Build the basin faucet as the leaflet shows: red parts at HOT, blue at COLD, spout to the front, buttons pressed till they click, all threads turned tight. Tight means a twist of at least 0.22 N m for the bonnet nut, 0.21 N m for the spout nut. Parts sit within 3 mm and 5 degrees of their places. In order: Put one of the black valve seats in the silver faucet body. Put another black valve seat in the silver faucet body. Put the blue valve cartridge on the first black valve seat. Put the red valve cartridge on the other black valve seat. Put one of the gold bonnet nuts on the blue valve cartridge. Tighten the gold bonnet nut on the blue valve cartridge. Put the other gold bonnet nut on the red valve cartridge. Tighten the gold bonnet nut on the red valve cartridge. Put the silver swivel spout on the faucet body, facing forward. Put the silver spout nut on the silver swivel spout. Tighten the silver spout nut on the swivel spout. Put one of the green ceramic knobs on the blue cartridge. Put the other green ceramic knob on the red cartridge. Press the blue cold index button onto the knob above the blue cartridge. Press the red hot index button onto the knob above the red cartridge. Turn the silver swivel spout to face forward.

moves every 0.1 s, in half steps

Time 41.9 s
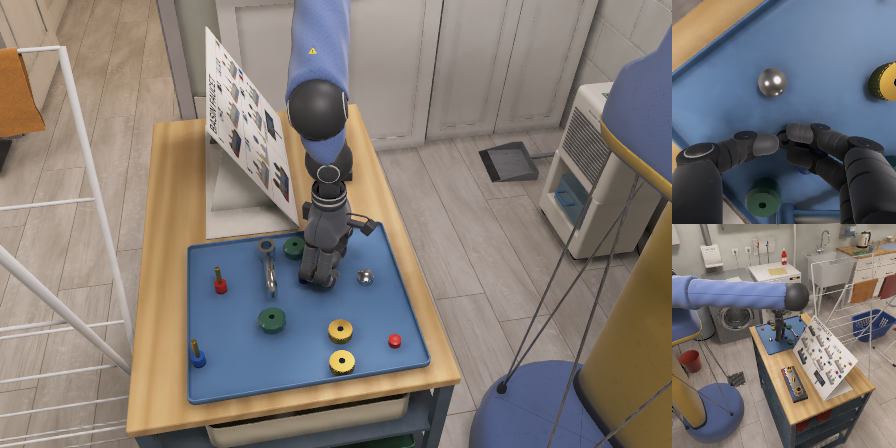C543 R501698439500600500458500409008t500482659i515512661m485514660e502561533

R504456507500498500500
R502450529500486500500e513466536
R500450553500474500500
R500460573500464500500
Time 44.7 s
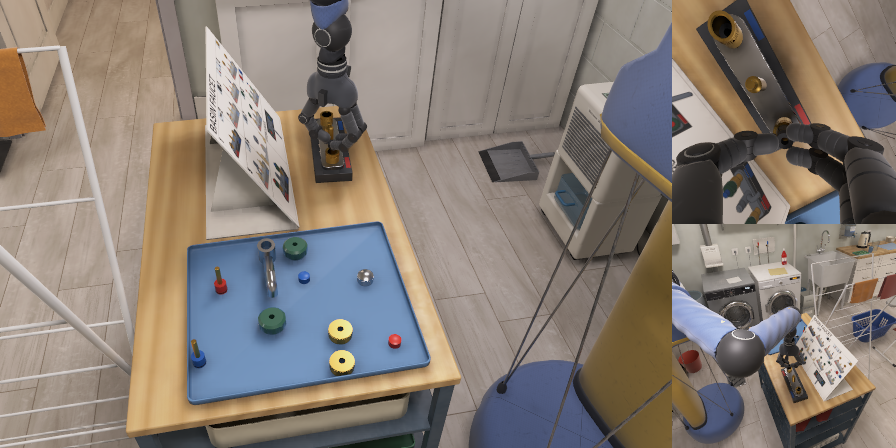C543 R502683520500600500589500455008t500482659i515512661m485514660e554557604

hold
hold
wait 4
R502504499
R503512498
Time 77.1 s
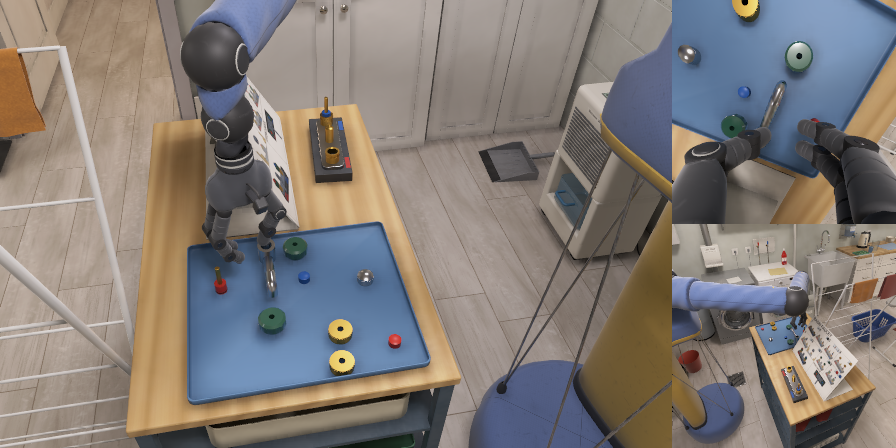C543 R463677435501600500415501448032t500472677i515527678m485527678e501567531

R435510466e479410427
R458512478e484404440
R472508491
R493508499
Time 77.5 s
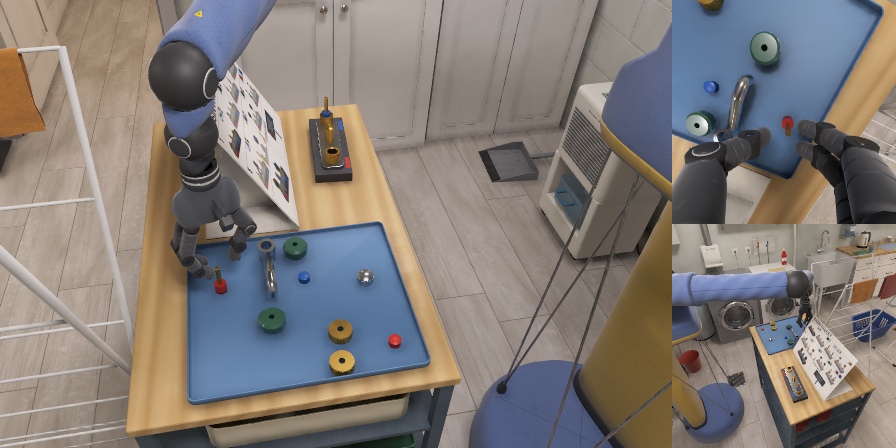C543 R453680429501600500415501447032t500472677i515527678m485527678e498556519

R499502503
hold
hold
hold
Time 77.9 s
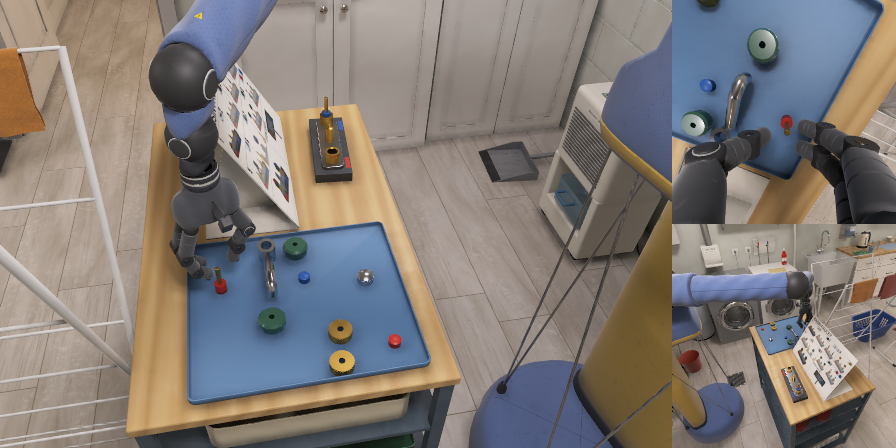C543 R452681430500600500415500447032t500472677i515527678m485527678e498556519

hold
hold
R502520499
R501544497
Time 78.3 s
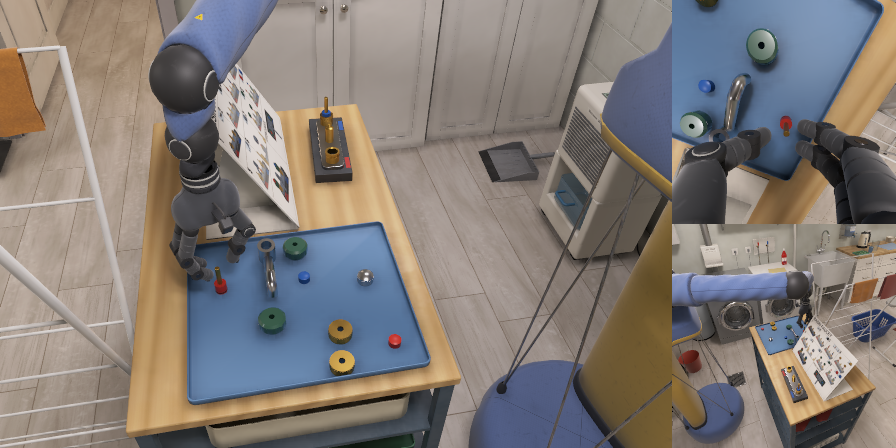C543 R452682429500600500415500447032t500472677i515527678m485527678e498557519

R501556497
R502554499
R504540500
R503520498e497514490
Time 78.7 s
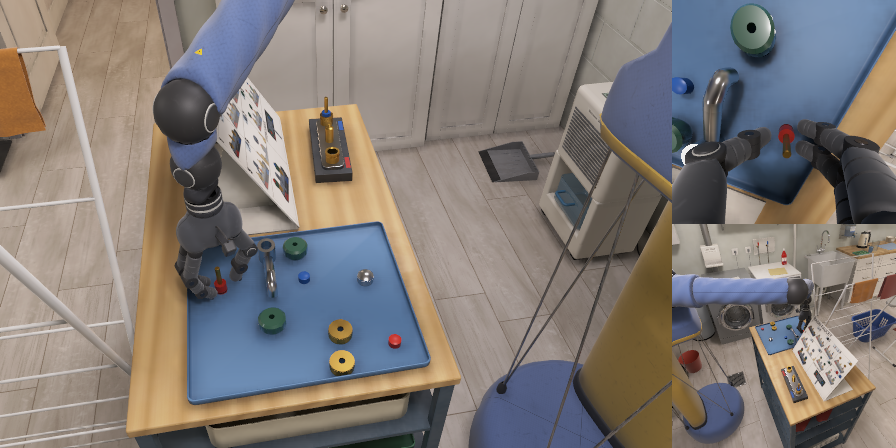C543 R452693429501600500415501447032t500472677i515527678m485527678e498565517

R503506498
hold
hold
hold
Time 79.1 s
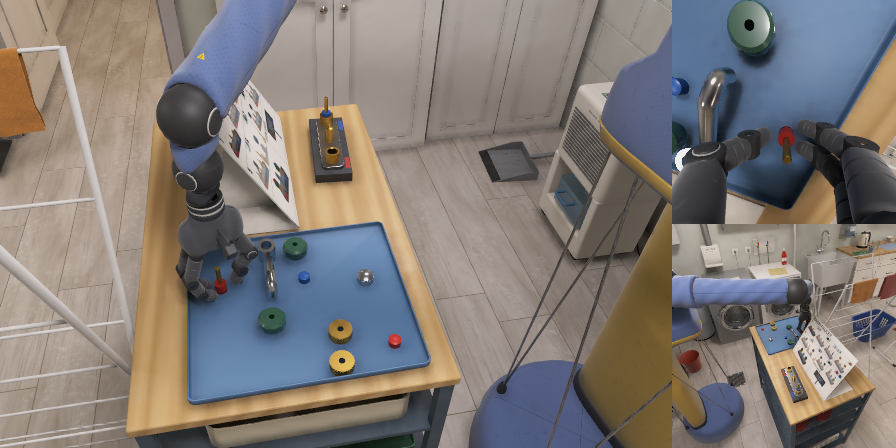C543 R452695429500600500415500447032t500472677i515527678m485527678e498565516

R501498502t500505500i500495500m500495500
R499498503t500506500i500494500
Rm500495500
Rt500506500i500494500m500494500
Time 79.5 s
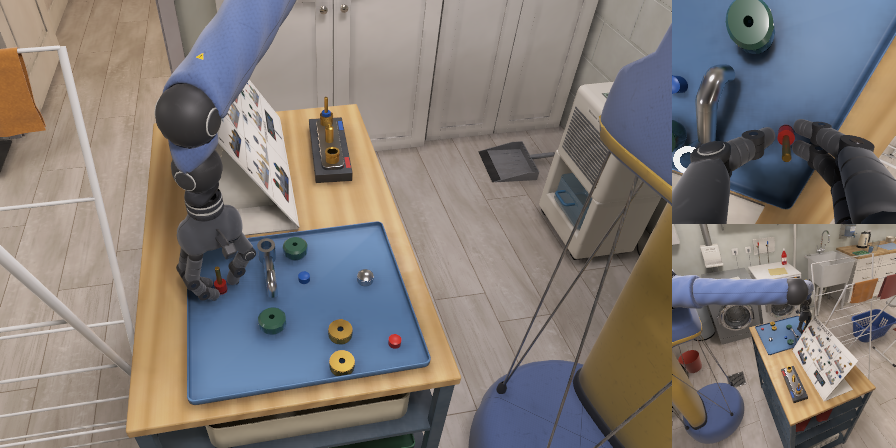C543 R451695430500600500415500447021t500477677i515521678m485522678e498565517

Rt500506500i500494500m500495500
Rt500506500i500494500m500494500
Rt500506500i500494500m500494500
Rt500500499i500499500m500494500
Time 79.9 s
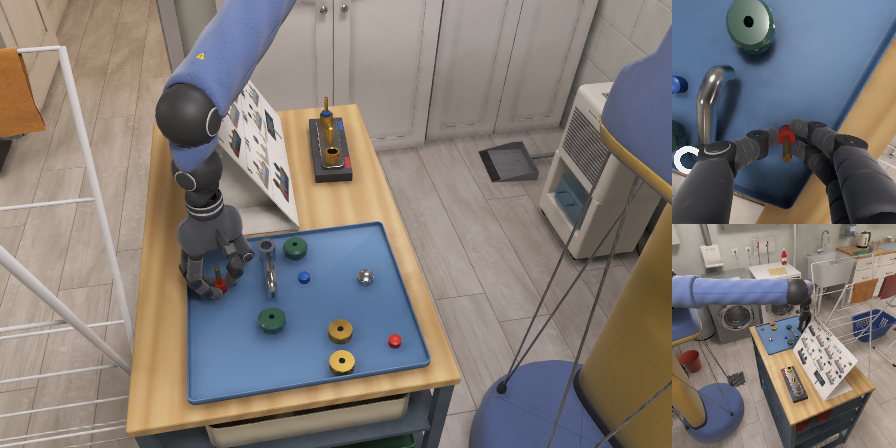C543 R452695430500600500415500447011t500482678i515517679m485516679e498565517

Rt500504498i500496498m500498499
Rt500510496i500492497m500494497
Rt500513495i500491496m500493496
hold
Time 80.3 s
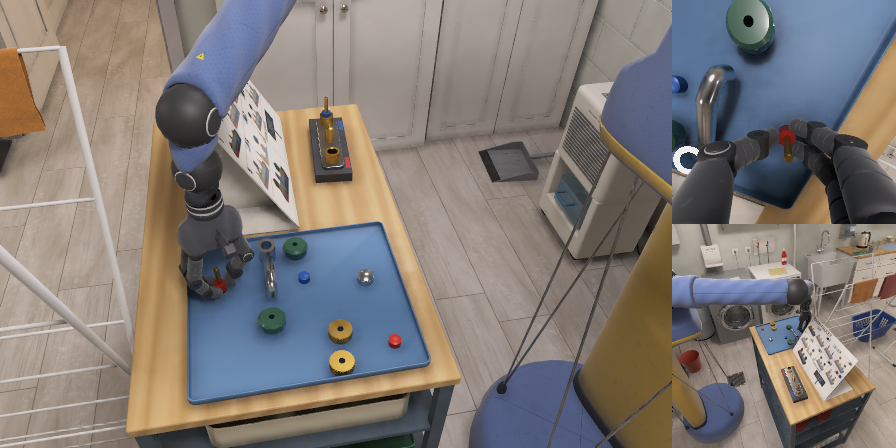C543 R451695430500600500415500447009t500483676i515516678m485515678e498565517

hold
R502488499i500491497
R502478499t500510496
R504464500
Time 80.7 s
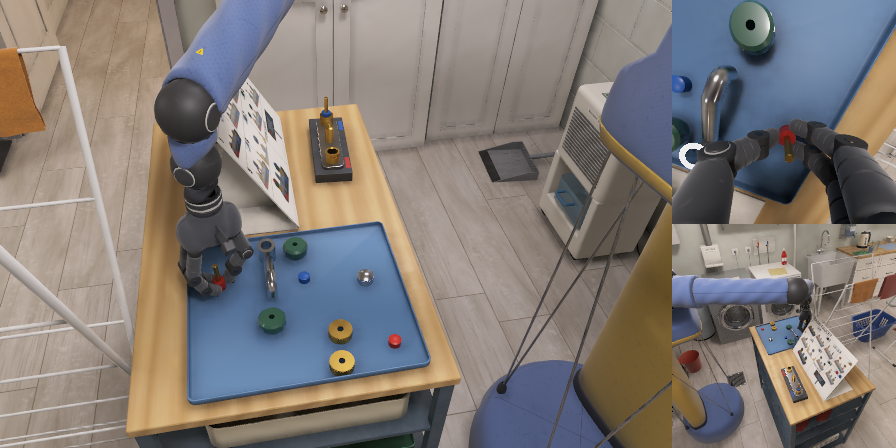C543 R452693430500600500415500447009t500484676i515516678m485515678e498564517

R509454504500496500500
R524450518500486500500
R544454537500474500500e511464549
R563462554500462500500t500511496
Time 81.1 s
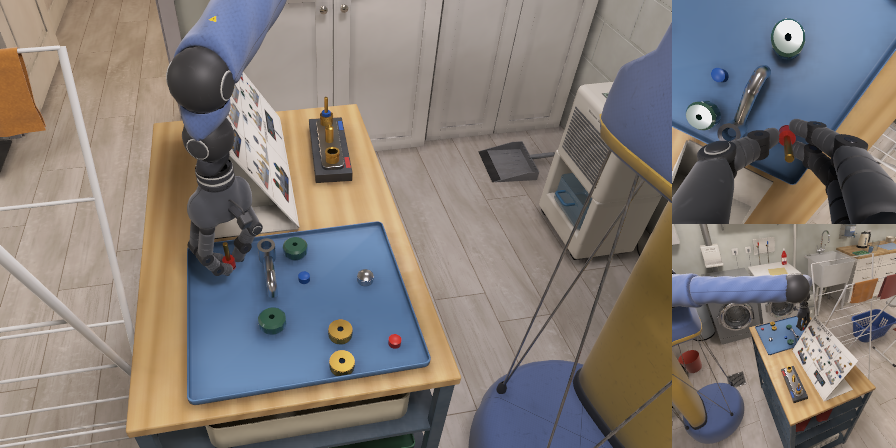C543 R458683435499600500423499436009t500484676i515516678m485515678e500557525

R575472563502454499500t500512495i500489496m500491497
R583486570502450499500t500514494i500488495m500490496
R581488569502448499500e530486582
R581490569501448497500e533486578
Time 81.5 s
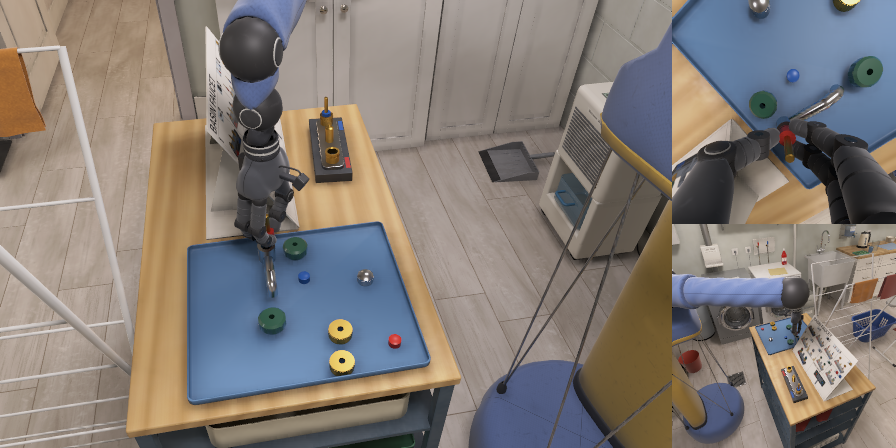C543 R475680451499600500453499412008t500484676i515516678m485515677e506552543

R581488569501450497500e535488574
R583490570501450497500e538492575
R581490571501448497500e543496579
R575490575502448499500e547498584
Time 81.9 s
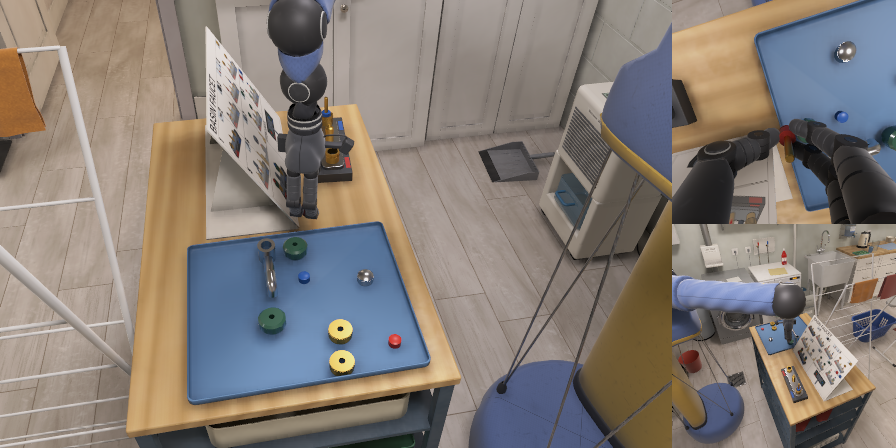C543 R493678467499600499491499400008t500484676i515516678m485515677e515550560

R567490582502450499500e552500581
R552488588501450497500e562498589
R542488595501450497500
R527484600502450499500
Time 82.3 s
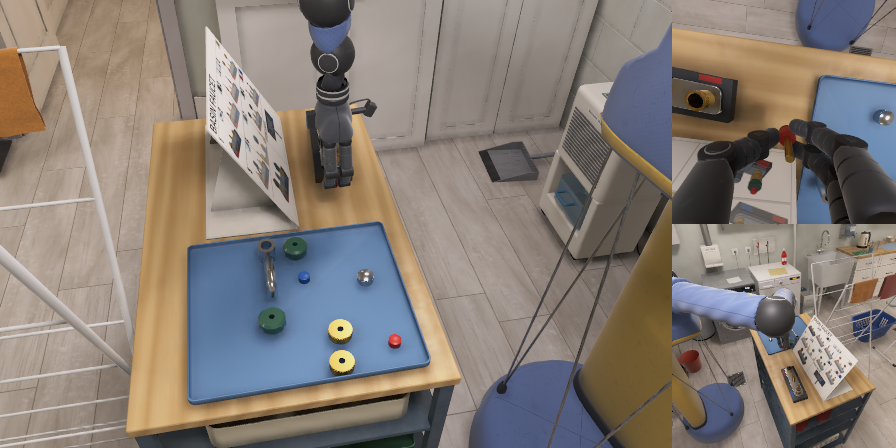C543 R503676487500600499529499404008t500484676i515516678m485515677e529550580

R513486601502450499500
R501486603502450499500
R495486601502450499500e578512569
R493486589502450499500e570510559
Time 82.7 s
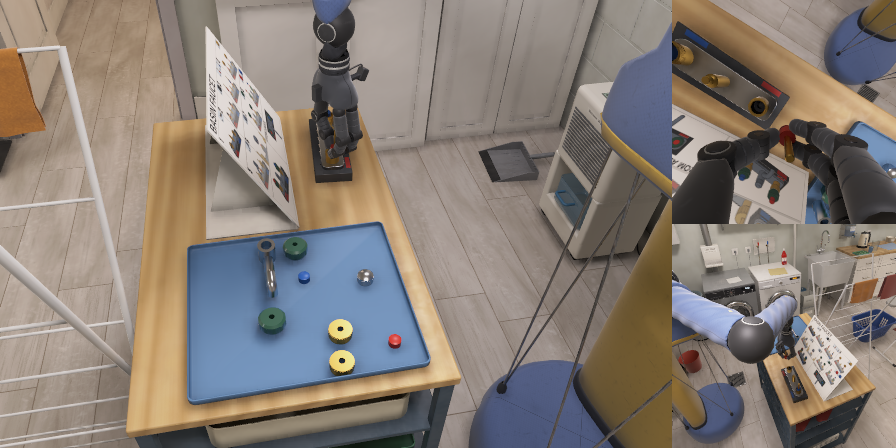C543 R503674510500600499563499423008t500484676i515516678m485515677e547552598

R493488573503452501500e559516547
R495490551503460501500e541514532
R498494533503472501500e523504517
R500504516503486501500e507500505
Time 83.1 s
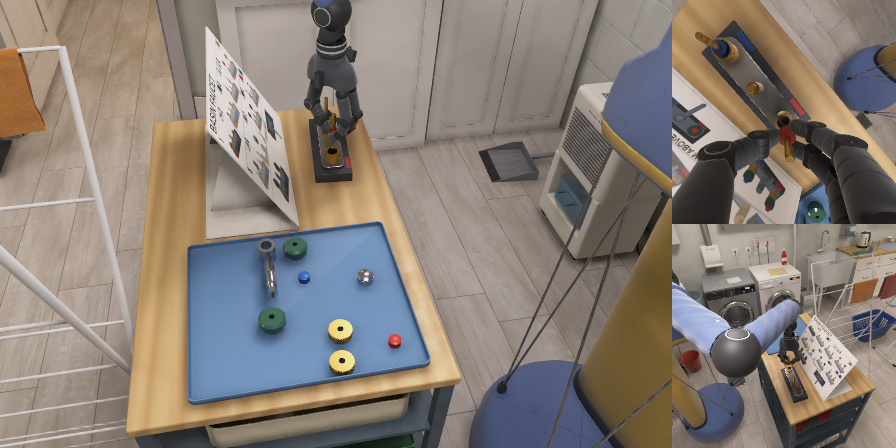C543 R502673520500600500581500442008t500484676i515516678m485515677e557554606

R502516503
R502518499
R501512497
R503508498
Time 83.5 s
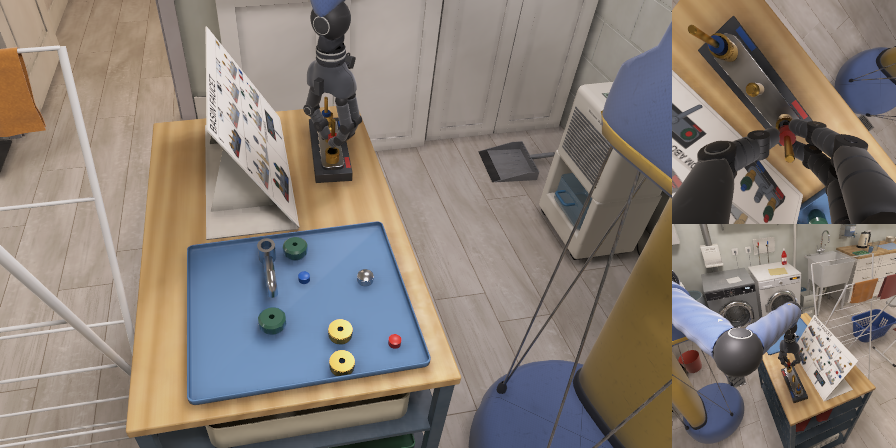C543 R502677520500600500582500442008t500484676i515516678m485515677e556555605

R503506498
R503502498
R503500498
hold
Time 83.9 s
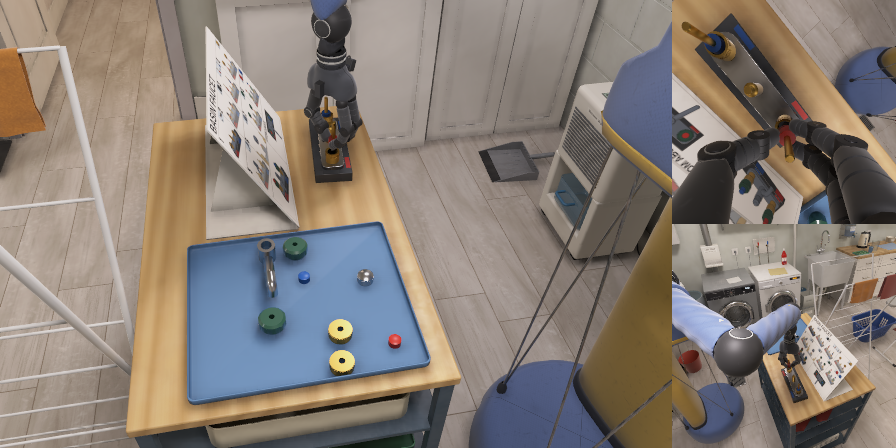C543 R502678520500600500582500442008t500484676i515516678m485515677e555555605

hold
hold
hold
R502496499
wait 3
R502504499
R500510500
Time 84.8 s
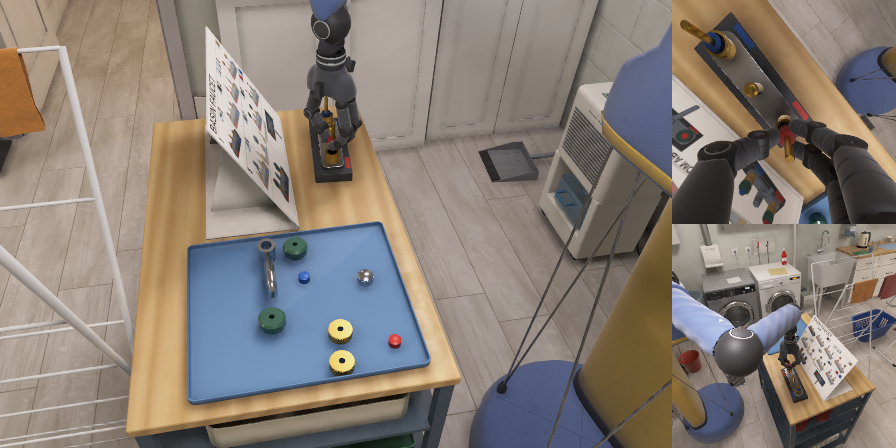C543 R502679520500600500582500442008t500484676i515516678m485515677e555555605

R500510500
R502508499
R503506498498514501500
R503504498498530501500
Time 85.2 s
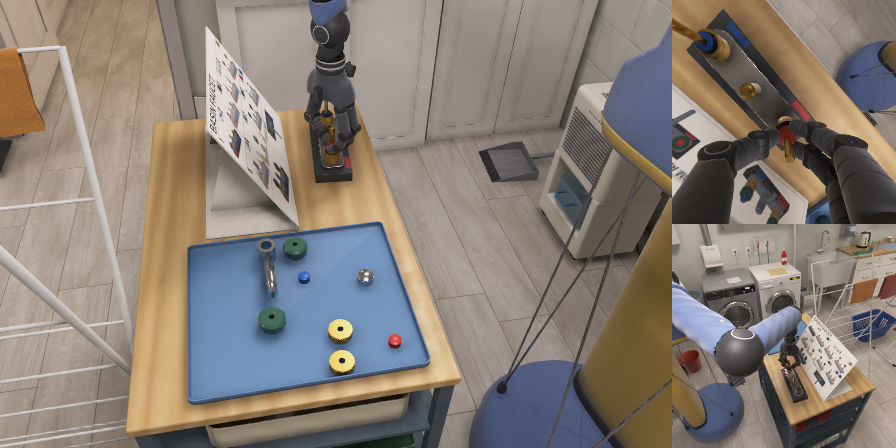C543 R502682520500600500577500436008t500484676i515516678m485515677e555556605

R504500500500536500500
R503500501500536500500
R502500499500536500500
R504502500500536500500
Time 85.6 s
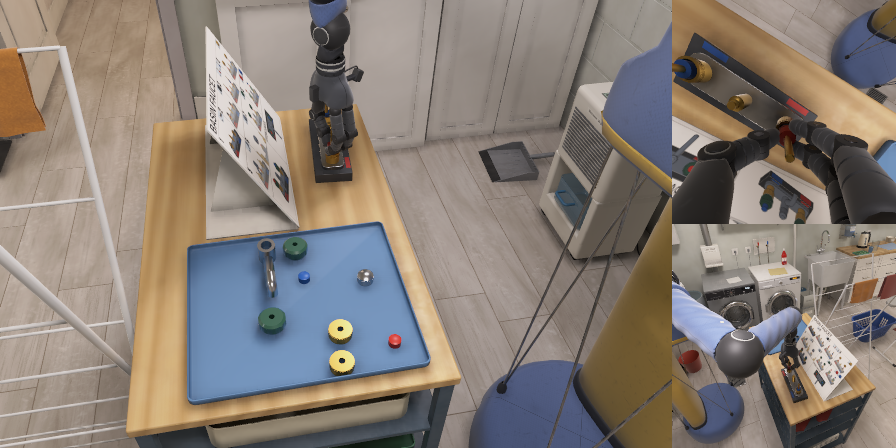C543 R502682521500600500557500418008t500484676i515516678m485515677e555557605

R504502500500536500500
R503500501500534500500
R502498499501520502500e498494497
R501498497501506502500
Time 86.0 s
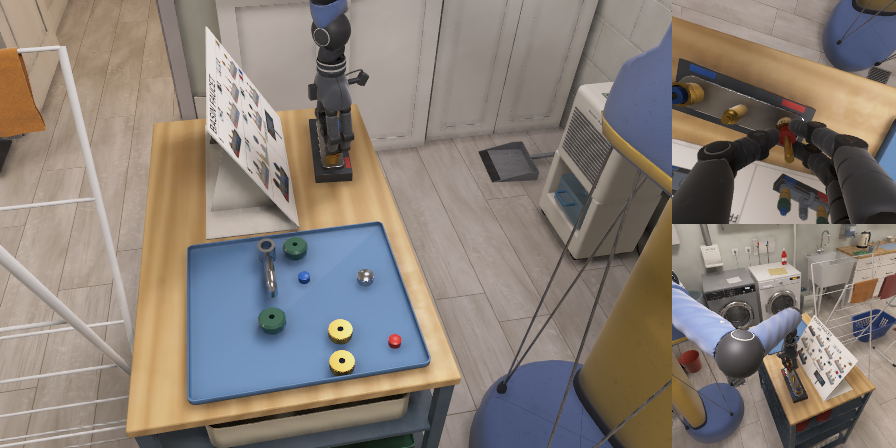C543 R502683521500600500539500408008t500484676i515515678m485514677e555557605

hold
R503498498500500500500
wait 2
Rt500507497i500494498m500495498
Rt500499500i500499500m500499500
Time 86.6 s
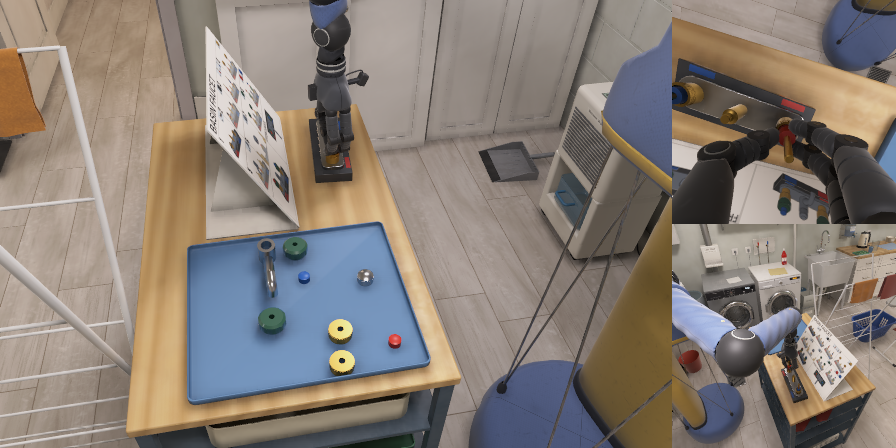C543 R502683521500600500539500408009t500483676i515515678m485514677e555556605

Rt500499500i500502500m500502500
Rt500498500i500503500m500503500
Rt500497500i500505500m500505500
R502498499t500494499i500507500m500507500
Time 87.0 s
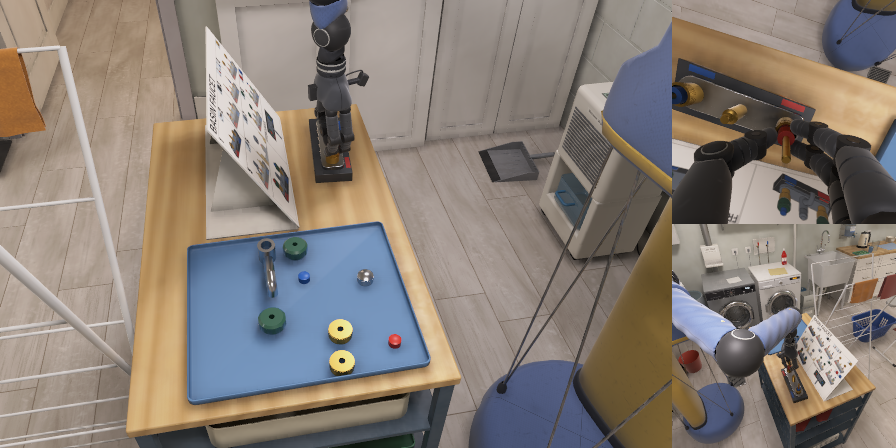C543 R502683521500600500539500408015t500480677i515518677m485518677e555556605

Rt500494500i500508501m500508501
Rt500496500
Ri500502500m500502500
hold
Ri500499500
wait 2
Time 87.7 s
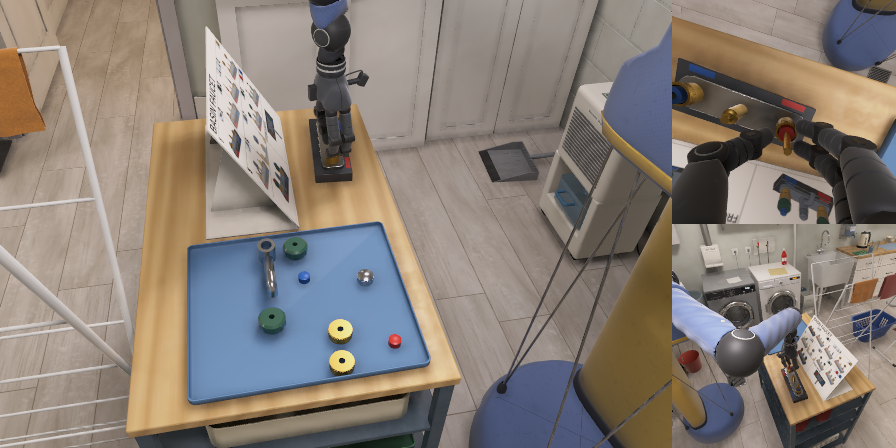C543 R502683521500600500539500408026t500475676i515524678m485523678e555556605

R502478499t500491500i500509500m500509500
R502456496t500487500i500513500m500513500
R505434488
R506424474
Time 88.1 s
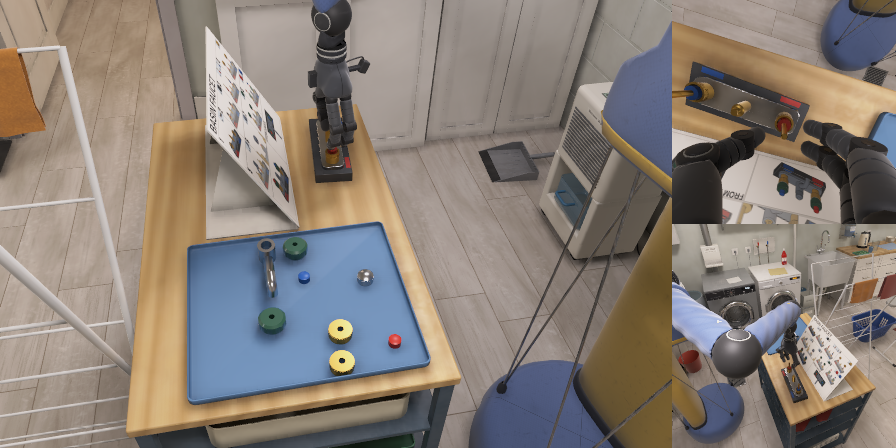C543 R502673519500600499539500408049t500463676i515535678m485535678e557555606

R504436442502494499500
R505462412502488499500e436468451
R504488397502482499500
R506504393499478498500
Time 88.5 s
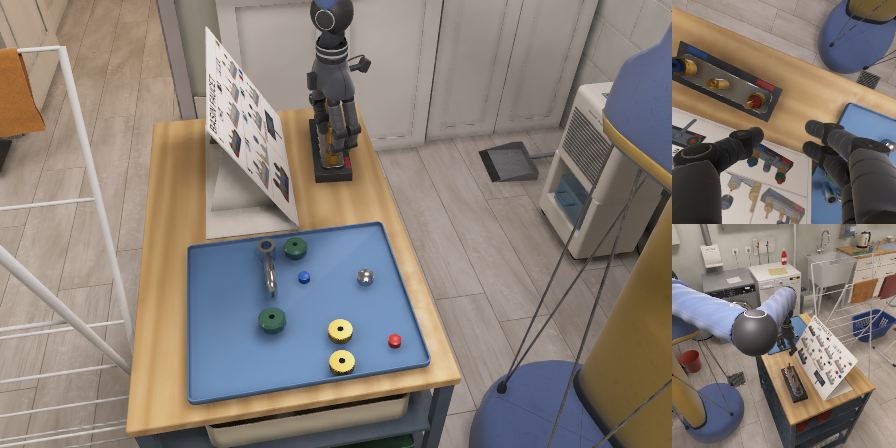C543 R502666500500600501549501413052t500462676i515537678m485536678e544549596

R510514396499476498500e426490427
R509514398498476501500e430488425
R509514398498476501500e432496421
R507514395498476501500e432498412
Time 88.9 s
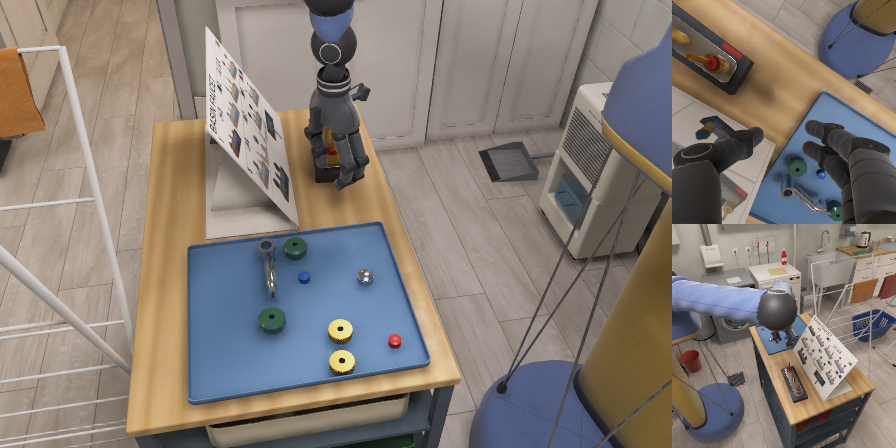C543 R504670478500600501564500423052t500462676i515537678m485536678e526546577

R508518397500476500500e435502410
R508516397497476499500e444504412
R508516397497476499500e448508412
R508516397498476501500e449508402
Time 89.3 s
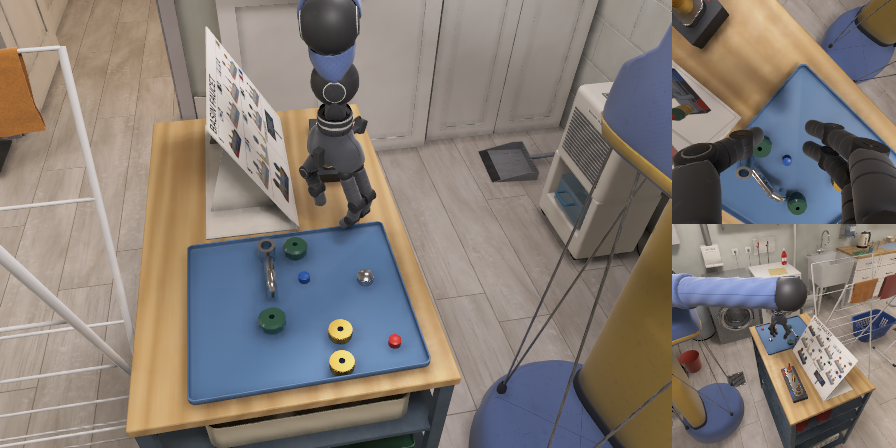C543 R504675455500600500577500436052t500462676i515537678m485536678e512546555

R510516396498476501500e454508402
R507516395498476501500
R507516395498476501500
R508518397498476501500
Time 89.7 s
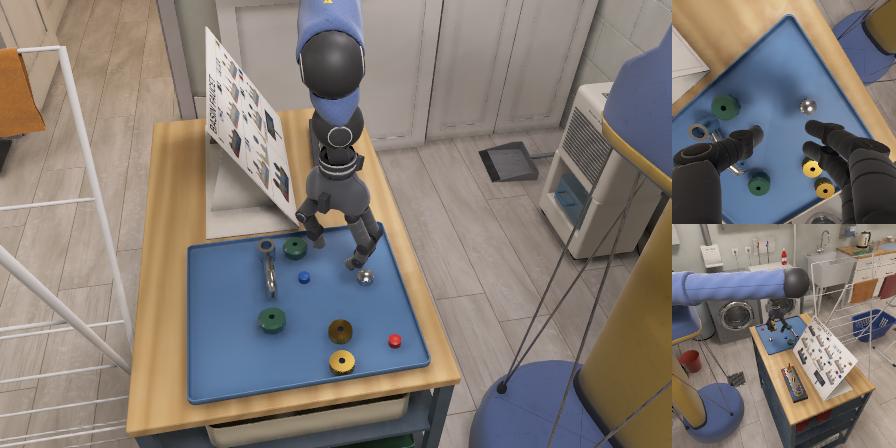C543 R506679432500600500587500452052t500462676i515537678m485536678e502548532

R508516397498476501500e473510400
R507516399498476501500
R506512409500476500500
R507510423500478500500
